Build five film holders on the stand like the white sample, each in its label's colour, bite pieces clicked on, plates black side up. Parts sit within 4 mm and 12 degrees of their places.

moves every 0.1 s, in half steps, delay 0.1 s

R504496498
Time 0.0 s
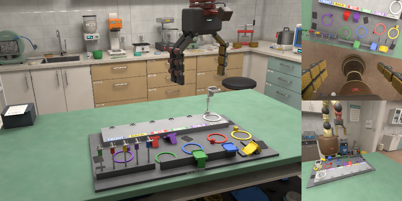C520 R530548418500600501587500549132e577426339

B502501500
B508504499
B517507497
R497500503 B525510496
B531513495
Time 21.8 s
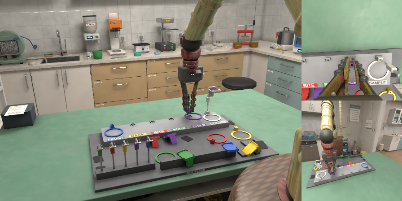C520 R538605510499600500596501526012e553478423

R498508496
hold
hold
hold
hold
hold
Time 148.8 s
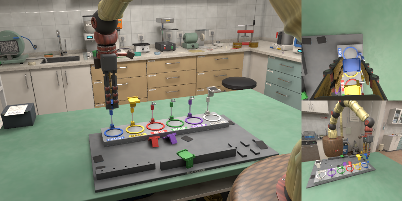C520 R459580475497600508474491596050e517459397

hold
R503494500500500500506
R501480499
R503464497500502500500
R511460491499516501500
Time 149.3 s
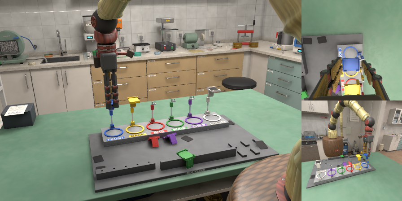C520 R459577476497600508474491596060e518457396

R522468482499534501487
R530482476500550503500
R534490475500560503500
R536498473499564504500
R535500478499564504500
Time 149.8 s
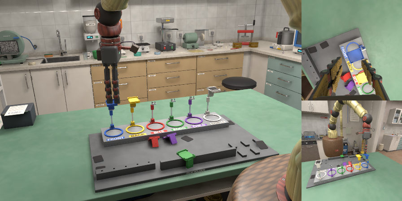C520 R466574470498600509517492598048e522451392

R536502479500564503500
R536504479500566503500
R533502482500566503500
R533504482500564503500
R532506483500564503500
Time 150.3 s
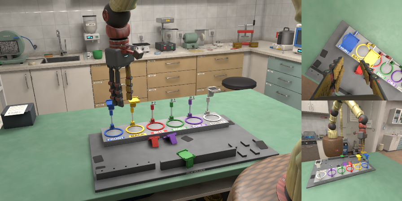C520 R474575466500600509567493574047e525447389

R533508482502566504500
R532506486503566503500
R534506487503564503500
R532508489501564501500
R532508489503566500500
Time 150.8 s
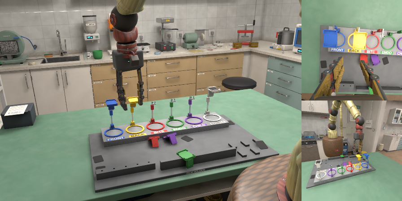C520 R481578463502599510596495526047e528445387

R531510490503566500500
R531510490504566501500
R532510492503564500500
R530508495503560500500
R518504498503540500500
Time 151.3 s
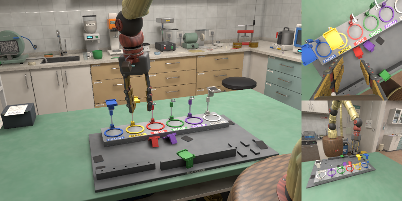C520 R488581461508599510595496470047e529446387

R510500498
hold
Re491502516
R501496499
hold
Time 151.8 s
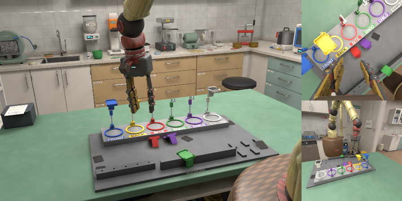C520 R489582461508599510593496463047e529446387

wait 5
Re488496522
hold
hold
hold
hold
R514502497500526500500
R524508498503552500500
R531512499504566498500
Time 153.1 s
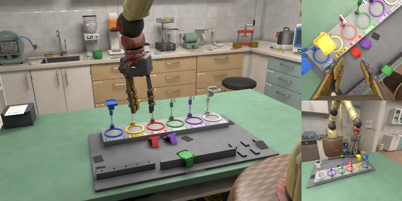C520 R489582461509599510591496458047e529445388

R531512499504564498500
R530512498503564497500
R530512498503564497500
R528512502503566497500
R528514502503566497500
